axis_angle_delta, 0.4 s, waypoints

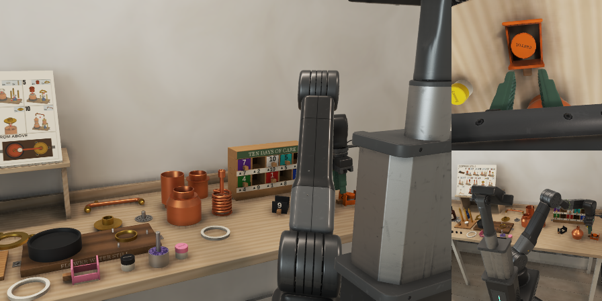R 524 -461 59, -2 -13 -99, -98 19 0, 29. Base. Camera -522 434 506, 89 -39 -23, -40 -92 0

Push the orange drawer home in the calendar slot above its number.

position: 0.1 0.2 -4.2; rotation: 0.99 -0.12 -0.03 2.1; gripper: 2.8
base: 0.0 0.0 0.0
